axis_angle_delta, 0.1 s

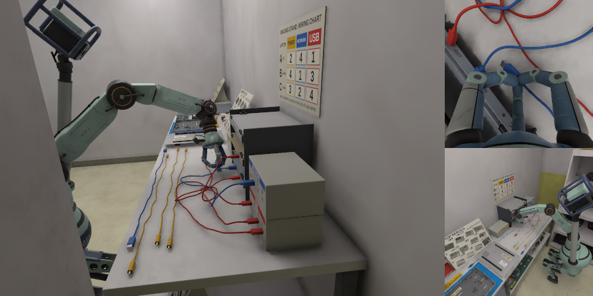R 597 50 35, 11 -49 -87, -17 85 -50, 2, tips 0 -10 130, 9 3 132, -8 2 133. Base. Camera 536 -974 448, 8 95 -31, 99 -10 -6

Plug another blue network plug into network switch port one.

position: -0.1 0.0 0.1; gripper: 0.0; thumb: 0.0 0.0 0.0; index: -0.7 -0.2 -0.5; middle: 0.8 -0.2 -0.5
base: 0.0 0.0 0.0
